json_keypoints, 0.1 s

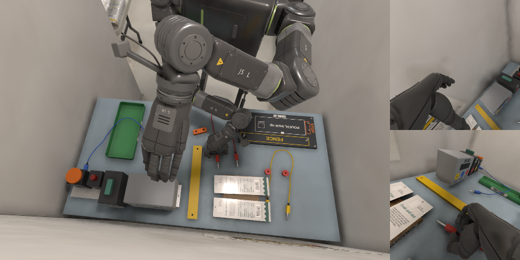R 388 117 13, 30 17 -94, 52 -85 1, 12, tips 17 27 106, 17 66 108, 6 44 74, -10 40 66, -21 39 59. L 563 15 526, 0 0 -100, -100 0 0, 96, tips 15 12 123, 21 -106 124, 4 -106 125, -13 -107 122, -28 -104 102. Base. Camera 683 132 971, -37 -14 -92, -34 94 -1
{"right": {"points": [352.6, 96.4, 125.3, 380.0, 130.9, 12.5, 396.9, 103.4, 12.8], "thumb": [17.2, 27.4, 106.5], "index": [17.4, 65.7, 108.0], "middle": [6.4, 43.6, 73.8], "ring": [-9.9, 40.2, 65.7], "little": [-21.2, 38.8, 59.4]}, "left": {"points": [562.9, 14.6, 645.8, 505.1, 14.5, 525.7, 621.1, 14.6, 525.9], "thumb": [15.1, 12.0, 123.1], "index": [21.1, -105.7, 124.2], "middle": [4.0, -106.2, 125.3], "ring": [-12.5, -106.9, 121.5], "little": [-28.1, -104.4, 102.2]}, "base": [0.0, 0.0, 0.000]}

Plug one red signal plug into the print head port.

{"right": {"points": [354.9, 97.2, 110.5, 382.7, 129.6, -2.3, 396.4, 107.5, -2.3], "thumb": [18.1, 31.5, 106.9], "index": [18.4, 60.6, 107.9], "middle": [6.4, 43.7, 73.7], "ring": [-9.9, 40.2, 65.8], "little": [-21.0, 38.9, 59.5]}, "left": {"points": [562.4, 14.8, 646.5, 504.6, 14.5, 526.4, 620.6, 14.7, 526.6]}, "base": [0.1, 0.1, 0.000]}
